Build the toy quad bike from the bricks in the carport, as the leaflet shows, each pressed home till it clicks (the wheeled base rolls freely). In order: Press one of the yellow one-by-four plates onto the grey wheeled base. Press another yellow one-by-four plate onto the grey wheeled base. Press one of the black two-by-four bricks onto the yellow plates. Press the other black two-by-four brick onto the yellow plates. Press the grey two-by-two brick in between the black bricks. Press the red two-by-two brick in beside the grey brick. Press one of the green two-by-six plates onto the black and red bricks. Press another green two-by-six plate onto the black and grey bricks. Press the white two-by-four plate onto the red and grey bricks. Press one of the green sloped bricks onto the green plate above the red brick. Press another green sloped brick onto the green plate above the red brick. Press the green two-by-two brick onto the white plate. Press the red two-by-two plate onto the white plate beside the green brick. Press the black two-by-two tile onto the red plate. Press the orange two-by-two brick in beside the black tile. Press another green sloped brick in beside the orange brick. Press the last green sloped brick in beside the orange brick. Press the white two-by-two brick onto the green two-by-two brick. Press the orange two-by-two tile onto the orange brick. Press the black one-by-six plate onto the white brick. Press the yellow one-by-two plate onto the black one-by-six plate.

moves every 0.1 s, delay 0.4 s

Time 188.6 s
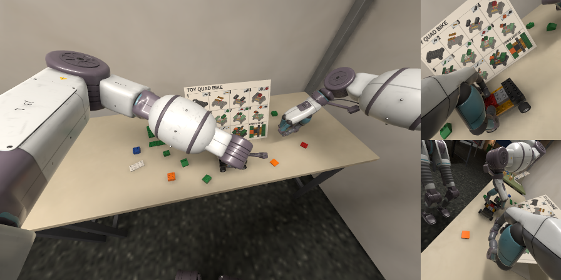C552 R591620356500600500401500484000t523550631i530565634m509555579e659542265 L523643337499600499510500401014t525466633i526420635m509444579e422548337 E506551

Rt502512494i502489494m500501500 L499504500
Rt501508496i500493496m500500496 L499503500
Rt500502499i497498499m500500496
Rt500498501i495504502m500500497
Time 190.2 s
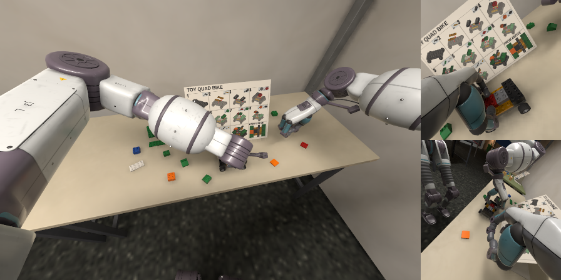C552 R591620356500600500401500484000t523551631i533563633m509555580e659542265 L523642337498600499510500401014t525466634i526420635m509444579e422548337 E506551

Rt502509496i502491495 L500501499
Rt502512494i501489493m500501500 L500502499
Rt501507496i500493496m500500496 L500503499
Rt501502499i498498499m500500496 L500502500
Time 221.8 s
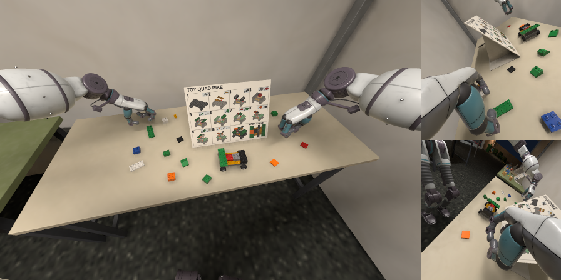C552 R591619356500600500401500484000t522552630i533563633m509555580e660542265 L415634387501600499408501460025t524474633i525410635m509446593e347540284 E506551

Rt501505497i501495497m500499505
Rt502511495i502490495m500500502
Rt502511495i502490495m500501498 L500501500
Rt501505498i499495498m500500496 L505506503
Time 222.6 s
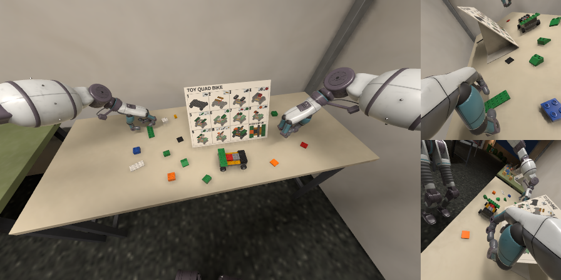C552 R591620356500600500401500484000t523552631i535562633m509555581e659542265 L413644388500600500409500460025t524474633i525410635m509446593e349544286 E506551

Rt501503499i500497498m500499505 L502515500e505504507
Rt502509496i501491495 L500510500
Rt503512494i501488493m500500501
Rt502508496i501492496m500500496 Li499500501
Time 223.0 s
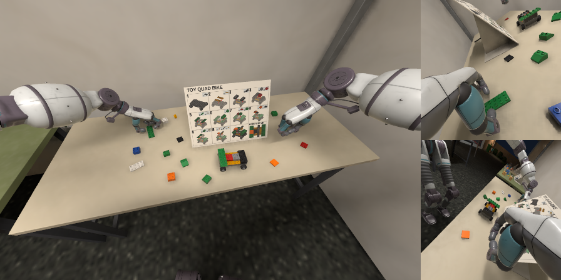C552 R591620356500600500401500484000t523548631i530567635m509556579e659542265 L417651390500600499408500461025t524474633i525410635m509446593e352547290 E506551

Rt501503499i500497499m500500496
Rt500498501i500502501m500500497 L499502500500500500500
Rt500497501i498503501m500501499 Lt500496500i500503501
Rm500501502 L499501500t500495500i500504501
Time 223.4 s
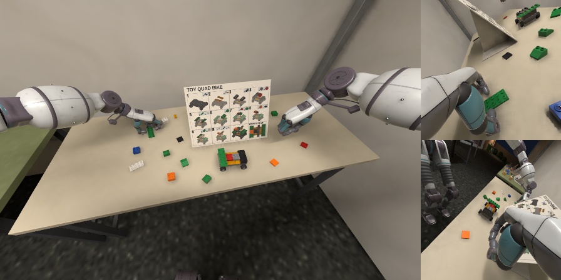C552 R591619356500600500401500484000t523551631i529564633m509555583e659542265 L418654390500600500407500462025t524474633i525410634m509446593e353548292 E506551

Rt501500500m500500504 Li500504500
Rt501506497i501495497m500499505 Li500505500
Rt502511495i501489494m500500502 Lt500498500i500505500
Rt502511495i501489494m500501498
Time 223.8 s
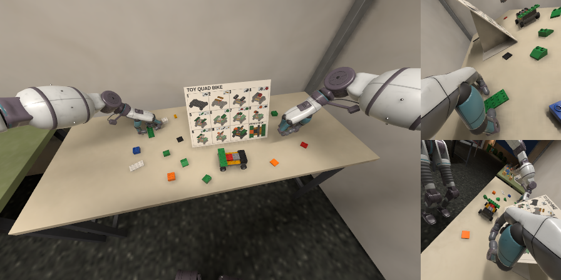C552 R591619356500600500401500484000t523549632i529567634m509555579e659542265 L418653390500600500407500462022t524472633i525411635m509446593e353548292 E506551

Rt501505498i500495498m500500496 Lt500498500i500504500
Rt501500500i497501501m500500496 Lt500497500i500504501
Rt500497501i495504502m500500497 Lt500499500i500501500
Rm500501500 Lt500499499i500502499m500500499
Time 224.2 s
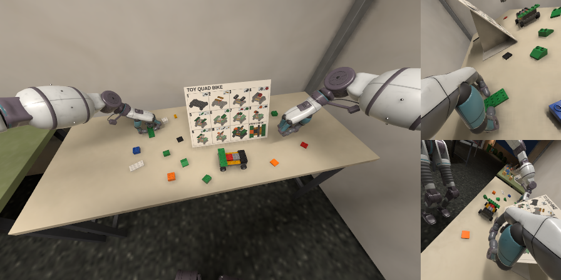C552 R591619356500600500401500484000t523551631i531564633m509555583e659542265 L418654390500600500407500462016t524468633i526417635m509446593e353548292 E506551

Rm500500503 Lm500500498
Rt501503499i501498499m500499505 Lt501497499i501504499m500500497
Rt502508496i502493495 L500498500m500500497
Rt502511494i502489493m500501500 L500494500
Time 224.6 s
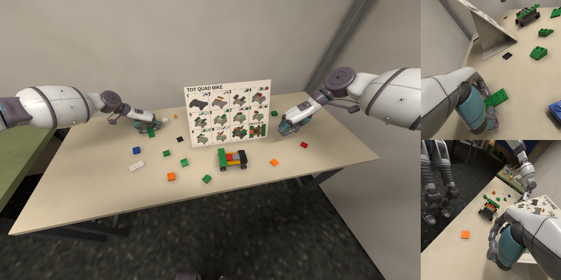C552 R591619356500600500401500484000t523549631i530566635m509555579e659542265 L418653390500600500407500462013t524467633i526419635m509446593e353548292 E506551

Rt501507496i500493496m500500496 L500491500t500497499m500500498
Rt500502499i496499500m500500496 L500489500t500496499i501505499
Rt500497501i495504502m500500497 L500489500
Rt500496501i497504502m500501499 L500488500t500494498i500506498m500500498
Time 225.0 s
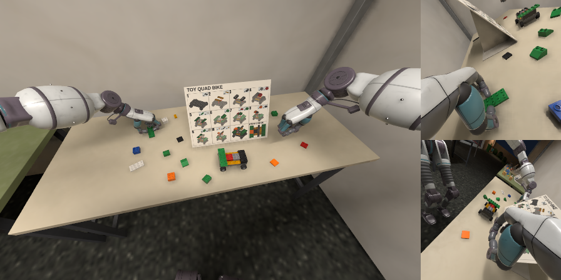C552 R591619356500600500401500484000t524551631i532565633m509554583e659542265 L418653390500600500407500462013t525466633i526420635m509446589e353548292 E506551

Rt500497501i499502501m500500502 L500482500
Rt500499500m500499504 L500472500t500492497i501507497m500500498e496486496
Rt501506498i501494497m500499505 L507465496
Rt502512495i502489494m500500502 L516463490500501500500t500491497i501509497m500499498
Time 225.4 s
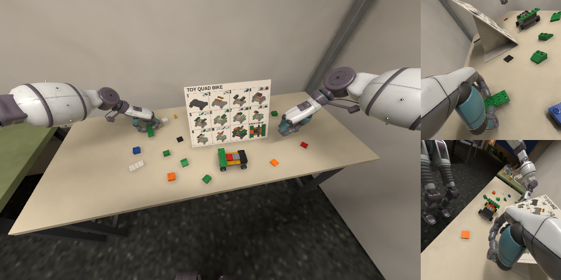C552 R591619356500600500401500484000t523550631i530566634m509555579e659542265 L418649390500600500407500462012t525466634i527420636m509446588e352547291 E506551

Rt502512495i501489494m500501498 L528471483500502500500
Rt502507497i499494497m500500496 L539480477500503500500t501490496i501510496m500500498e498489497
Rt501502499i495501500m500500496 L547490472500504500500e500490500
Rt500497501i495504502m500500497 L550495470500504500500e502491503
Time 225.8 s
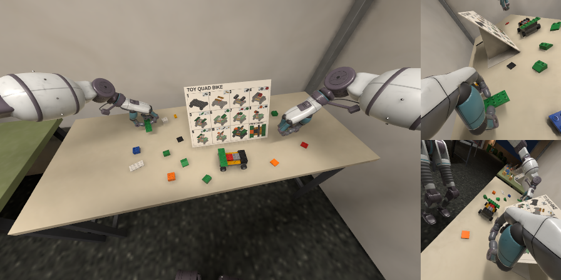C552 R591619355500600500401500484000t523550631i530565634m509554583e660542265 L420637389500600500407500462012t524466634i526420636m509446586e351542289 E506551

Rt500497501i497503501m500501499 L550499469500504500500t501488495i502511494m500499498e504494506
Rt500497501m500500502 L551498470500504500500e507494510
Rt501499500m500500505 L551500471500504500500e510495514
Rt502506497i501494497m500499505 L552499473500504500500t501486494i502513494m500500499e512493517
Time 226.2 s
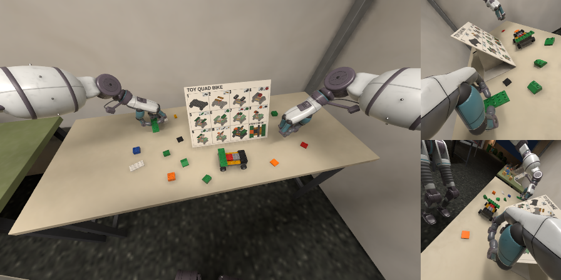C552 R591619356500600500401500484000t523551631i531565634m509555579e659542265 L435630379499600501406500466013t524466634i526420636m509446583e349537287 E506551

Rt502511495i501489494m500500502 L553500474500504500500e516493521
Rt502511495i501490494m500501498 L554500476500504499500e520493524
Rt501505498i500495498m500500496 L555499478500504499500t502485494i503514493m500500498e525492528
Rt500501500i497500500m500500496 L555501478500504500500e526493529
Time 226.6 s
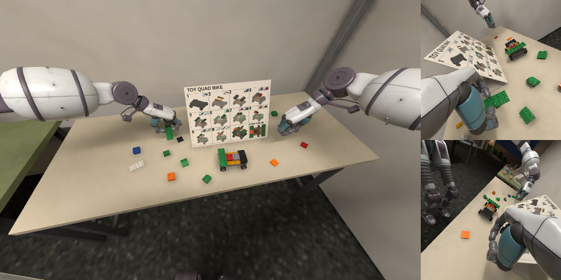C552 R591619356500600500401500484000t523548632i529567635m509555582e660542265 L456630367499600501404499471013t524466634i526420636m509445582e352535291 E506551

Rt500497501i496504502m500500497 L555501480500504500500e532494532
Rm500501500 L556499483501503500500e534493532
Rm500500503 L557499484501503500500e537496532
Rt500502498i500497498m500499505 L557500484500503499500e539496531
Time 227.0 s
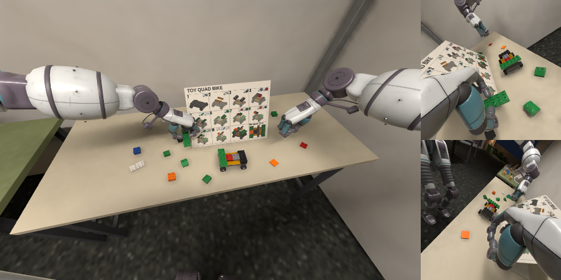C552 R591620356500600500401500484000t523551631i533564634m509555580e659542265 L478631357498600501403499477013t524466634i526421636m509445580e360532301 E506551

Rt501508496i501492495 L557499485500504499500
Rt502512494i502489493m500500501 L556502484500504500500
Rt502508497i501493496m500500496 L557500485501503500500e545503527
Rt501502499i497499500m500500496 L557501485501503500500e549503526
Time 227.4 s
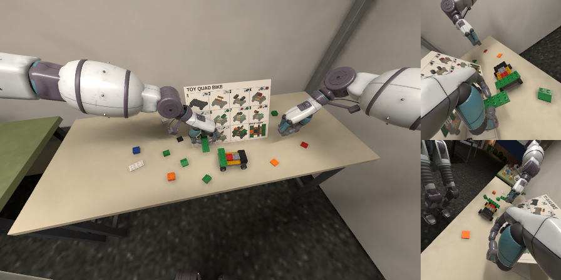C552 R591619356500600500401500484000t523549632i530567635m509555581e659542265 L501629350498600502402498481013t524466634i527421636m509445579e374529314 E506551

Rt500497501i495504502m500500497 L555503486501503499500e549505523
Rt500497501i496504502m500501498 L551507487500503499500
Ri499502501m500501502 L536511491
Rm500500504 L517518495
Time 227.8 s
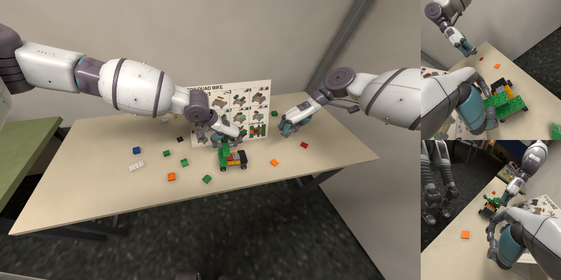C552 R591620356500600500401500484000t523552630i534563633m509555581e659542265 L524630343497600503401498486013t524466634i527421636m509445579e393529326 E506551

Rt502505498i501494497m500499505 L503516499
Rt502511495i501489494m500500502
Rt502511495i501489494m500500498
Rt501505497i499495497m500500496
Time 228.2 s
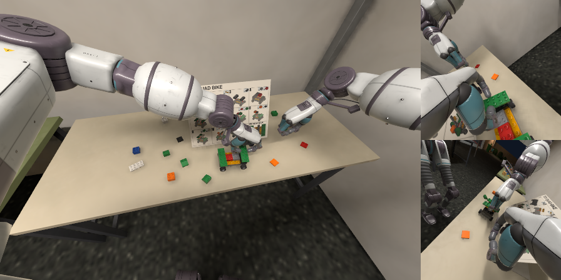C552 R591619355500600500401500484000t523549631i530567635m509555580e659542265 L542633339497600502401498489013t524466634i527421636m509445579e411532334 E506551

Rt501500500i496501501m500500496
Rt500497501i495505502m500500497 L500501500499500501500
Rm500501500 L499501501498498501500
Rm500500503 L500502501498498501500
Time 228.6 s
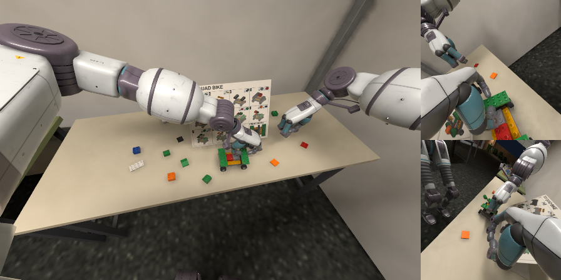C552 R591619356500600500401500484000t523552631i535562633m509555582e660542265 L542636339498600503401498489013t524466634i527421636m509445579e413535334 E506551

Rt501502499i500497498m500500505 L500503501498499500500
Rt502508496i501492495 L500503500
Rt502512494i501489493m500500501 L499504500
Rt502508496i501493496m500500496 L500503501
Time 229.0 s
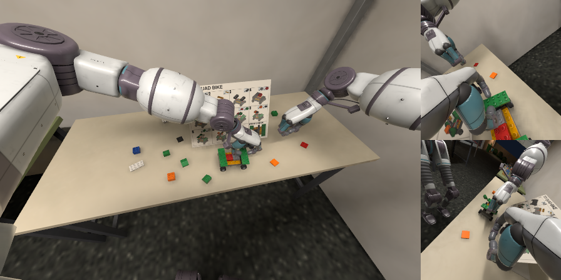C552 R591619355500600500401500484000t523549632i530567635m509555579e659542265 L542636339497600501401497487013t524466634i527421636m509445579e413535335 E506551

Rt501502499i498498499m500500496 L500502502
Rt500498501i495503502m500500497 L500500503
Rt500497501i497503502m500501499 L499500503
Ri499502501m500500502 L500499501t503485493m500499499
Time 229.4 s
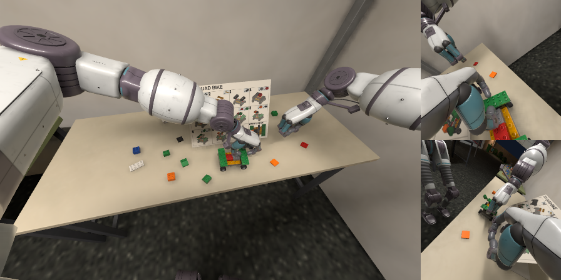C552 R591619355500600500401500484000t523552630i534563633m509555583e659542265 L542638339497600500401497487013t524466634i527421636m509445579e413536335 E506551

Rm500500504 L500500498
Rt501506498i500494497m500499504 L500500499
Rt502511495i501489494m500500502 L500500501e501497500
Rt502511495i501489494m500500498 L500501503498500500500e504494501
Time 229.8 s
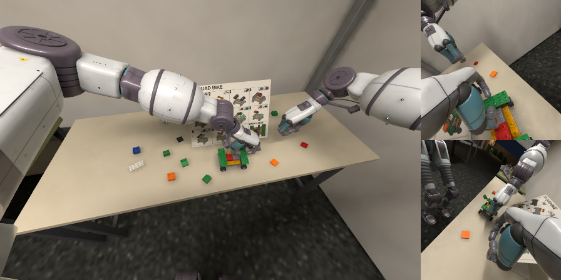C552 R591619356500600500401500484000t523549632i530566635m509556579e659542265 L542638340497600500401497487013t524466634i527421636m509445579e413536335 E506551

Rt502505497i500495497m500500496 L500502502494500500500
Rt500500499i496501500 L500503502491500500500
Rt500497501i495505502m500500497 L500502502491500499500
Rm500501500 L500503501492500499500
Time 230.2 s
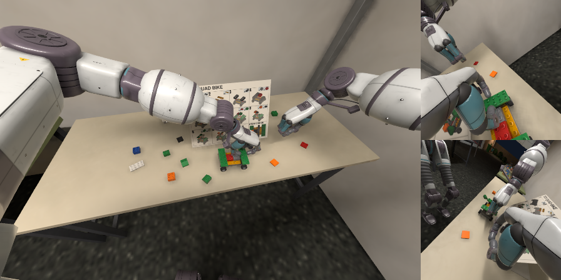C552 R591620356500600500401500484000t523551631i532564634m509555583e660542265 L542638340497600500401497487013t525466634i527421636m509444578e413537335 E506551

Rm500500503 L499503501493500499500
Rt501502499i501497498m500500505 L500503500495500499500e500506500
Rt501508496i501492495 L500502498
Rt502512494i501489493m500500501 L500503498
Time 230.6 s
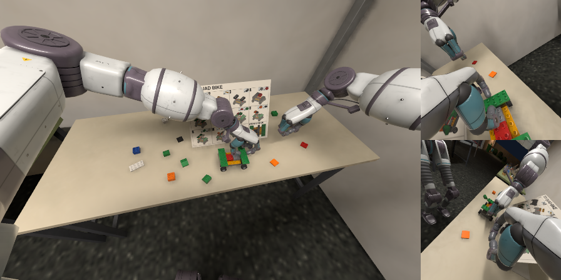C552 R591619356500600500401500484000t523549631i530566635m509555579e659542265 L542639340498599488401496488013t525466634i527421636m509444578e414536335 E506551

Rt501508496i500493496m500500496 L500505499
Rt501502499i498498499m500500496
Rt500498501i496503502m500500497 L499506500
Rt500497501i498503502m500501498 L499505500
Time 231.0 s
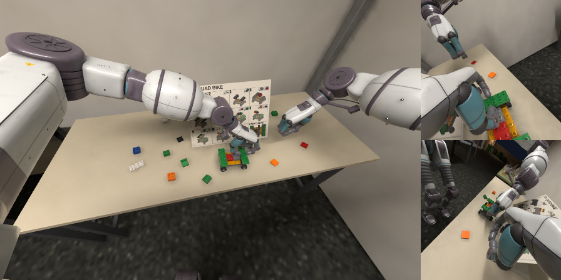C552 R591619356500600500401500484000t523551631i531565633m509555583e659542265 L542639340499598483401497488013t525466634i527421636m509444578e414539335 E506551

Rm500500502 L499504499
Rm500499504 L500503499
Rt502505498i501494497m500499505
Rt502511495i501489494m500500502
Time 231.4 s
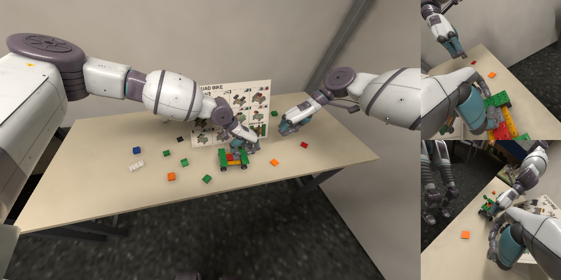C552 R591619356500600500401500484000t523550631i530566634m509555579e660542265 L542640340499599483401497488013t525466634i527420635m509444578e414539335 E506551

Rt502511495i501489494m500501498
Rt501505497i499495497m500500496
Rt501501499i496501500m500500496 L500501500
Rt500497501i495505502m500500497 L500499500
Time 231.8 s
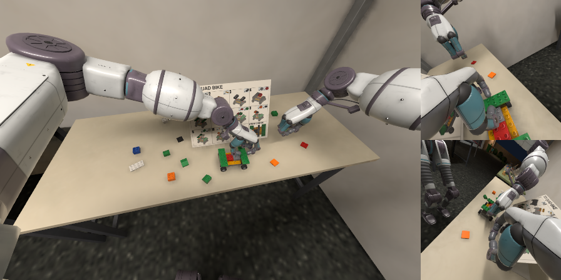C552 R591619356500600500401500484000t523550631i531565634m509555583e659542265 L542639340499598483401497488013t525466634i527420635m509444578e414539335 E506551

Rm500501500 L500498500
Rt500498501m500500503 L500496500
Rt501502499i500497498m500499505
Rt502508496i501492495m500499504
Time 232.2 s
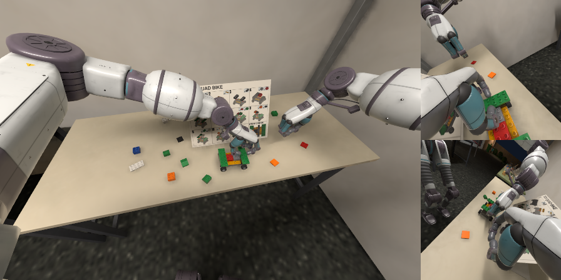C552 R591619356500600500401500484000t523550631i531565634m509555579e659542265 L542639340499598483401497488013t525466634i527420635m509444578e414539335 E506551

Rt503512494i502489493m500500501
Rt502508496i501493496m500500496
Rt500503499i497499500m500500496
Rt500497501i495504502m500500496 L500501500
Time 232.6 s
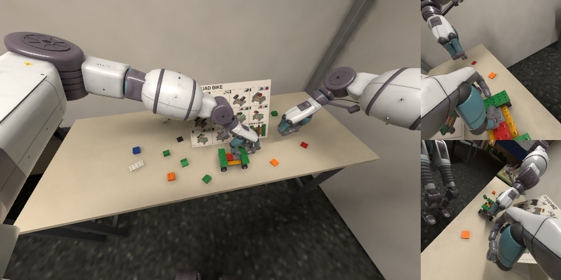C552 R591619356500600500401500484000t523549631i530566634m509555582e659542265 L542638340499599483401497488013t525466634i527421635m509444578e413539335 E506551

Rt500497501i497504502m500501498 L500502500
Rt500497501m500501502 L500503500
Rt500499500i499500500m500500505 L500503500
Rt501506498i500494497m500499505
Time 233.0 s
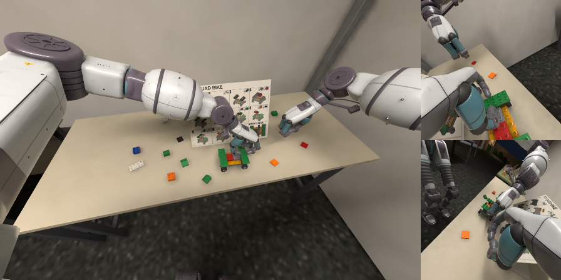C552 R591619356500600500401500484000t523551631i532565634m509555580e659542265 L542638340499598483401497488013t525466634i527421635m509444578e413539335 E506551

Rt502511495i501489494m500500502
Rt502511495i501489494m500501498
Rt501505497i499495497m500500496
Rt501500500i496501501m500500497 Lt501486494i501513494
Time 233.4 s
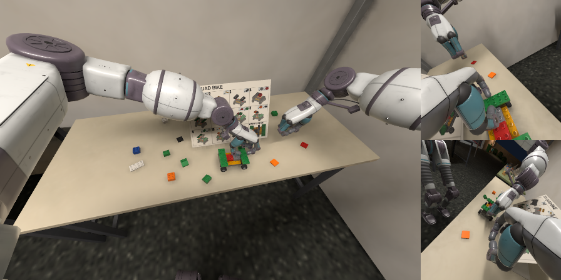C552 R591619356500600500401500484000t523548632i530567635m509555582e659542265 L542639340499599483401497488013t525466634i527420635m509444578e414539335 E506551

Rt500497501i495505502m500500497 Lt501494498i501506498
Ri498503501m500501500 Lt501500500i501500500
Rm500500503 Lt500501500
Rt501502499i501497498m500499505 L500500500i500499500
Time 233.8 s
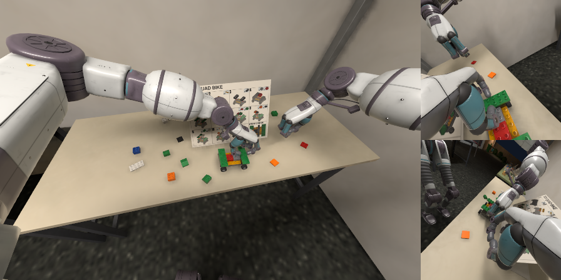C552 R591619356500600500401500484000t523551631i532563633m509555580e659542265 L542639340499599483401497488013t525466634i527420635m509444578e414539335 E506551

Rt502508496i502491495 L500498500t499502500i499498500
Rt502512494i502489493m500500499 L500495500t500503500i499497500
Rt501508496i500493496m500500496 L500493500t500505500i499493500m500501505
Rt500502499i496499500 L500492500i499493500m500502509
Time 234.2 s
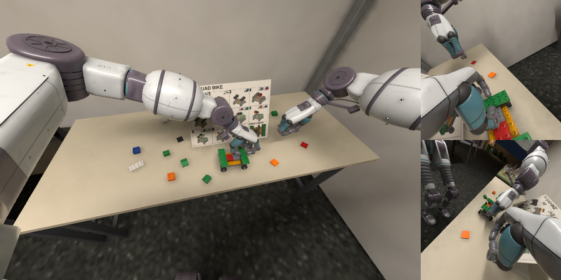C552 R591619356500600500401500484000t523549632i529567635m509555581e659542265 L542639340499598483401497488014t525467634i527420635m509444578e414539335 E506551

Rt500497501i495504502m500500497 L500494500m500502509
Rt501497501i497504502m500501499 Lt499500500i499498500m500501508
Ri499502501m500501502 Lm500500506
Rm500500504
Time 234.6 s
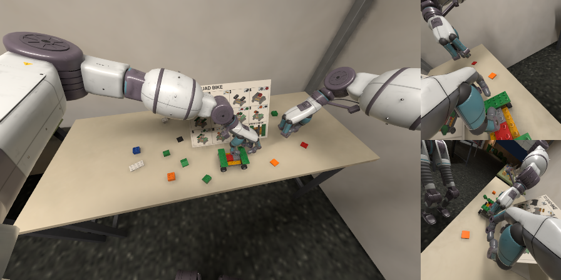C552 R591619356500600500401500484000t523552630i534563633m509555580e659542265 L542637340499599483401497488021t525471634i526415635m509445581e413539335 E506551

Rt501506498i501494497m500499505 Lt500499500i500501500
Rt502511495i501489494m500500502 L500500500501500500500t500495500i500505500
Rt502511495i501489494m500500498 L500500499502501499500
Rt501505497i499495497m500500496 L500500499502501499500i501505500
